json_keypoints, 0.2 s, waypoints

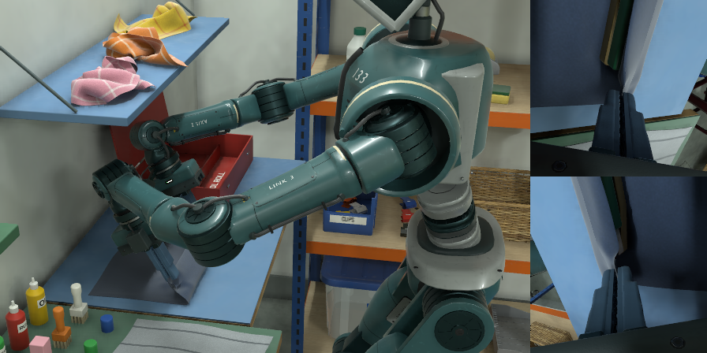R 457 -70 52, -47 0 -88, 88 1 -47, 2. L 451 145 50, -46 0 -89, -89 0 46, 2. Base. Camera 58 1268 799, 17 -89 -42, -98 -19 0
{"right": {"points": [513.9, -69.8, 158.3, 447.9, -70.0, 57.4, 467.1, -69.9, 47.2]}, "left": {"points": [506.0, 144.4, 156.3, 441.1, 144.5, 54.7, 460.7, 144.5, 44.6]}, "base": [0.0, 0.0, 0.000]}

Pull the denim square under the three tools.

{"right": {"points": [522.9, -69.1, 155.1, 455.0, -69.3, 55.6, 472.4, -69.2, 45.7]}, "left": {"points": [515.1, 145.1, 153.6, 447.7, 145.2, 53.7, 466.6, 145.2, 43.3]}, "base": [0.1, 0.0, 0.000]}
